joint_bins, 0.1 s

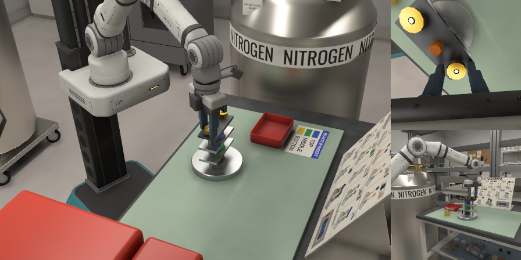R joints 6 41 70 0 70 92, 704 -68 168, -1 0 -100, 99 -15 -1, 36. Torso joints 496. Base. Camera 1519 -740 900, -65 50 -57, 64 77 -5

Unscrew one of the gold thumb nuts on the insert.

127 128 127 127 129 172 84 128 128 128 128
